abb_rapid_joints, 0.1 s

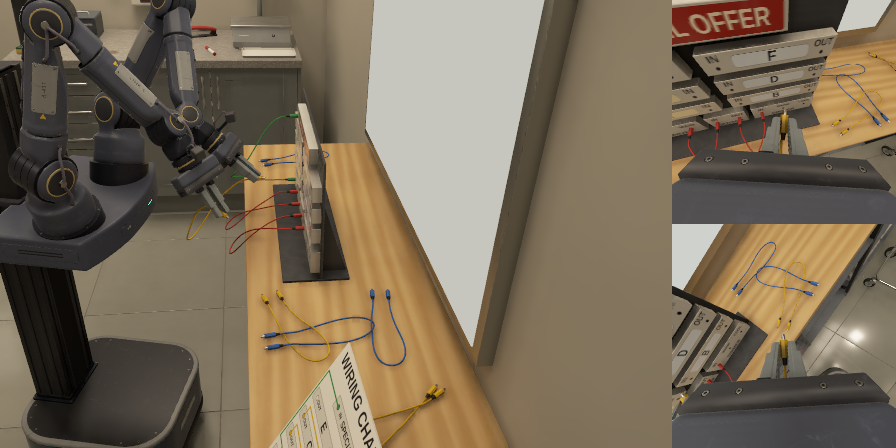R joints -62 27 -43 128 -64 21 116, 438 -134 245, 55 -12 -83, -55 -80 -24, 11. L joints -20 32 13 128 64 -47 -57, 474 62 244, 77 0 -64, -5 -100 -7, 11. Torso joints 581. Base. Camera 821 -1328 950, -8 86 -51, 99 11 4
T_ROB_R: MoveAbsJ [-61.5,26.6,-43.1,127.9,-63.8,20.8,115.9], vmax, fine, tool0;
T_ROB_R: g_MoveTo 10.7;
T_ROB_L: MoveAbsJ [-20.2,32.3,13.0,128.4,63.6,-47.2,-57.2], vmax, fine, tool0;
T_ROB_L: g_MoveTo 10.6;
Set_torso [581.4];
Set_base [0.0,0.0,0.0];

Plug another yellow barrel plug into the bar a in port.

T_ROB_R: MoveAbsJ [-61.5,26.6,-43.1,127.9,-63.7,20.8,115.9], vmax, fine, tool0;
T_ROB_R: g_MoveTo 0.0;
T_ROB_L: g_MoveTo 0.0;
Set_base [-25.1,32.6,0.1];
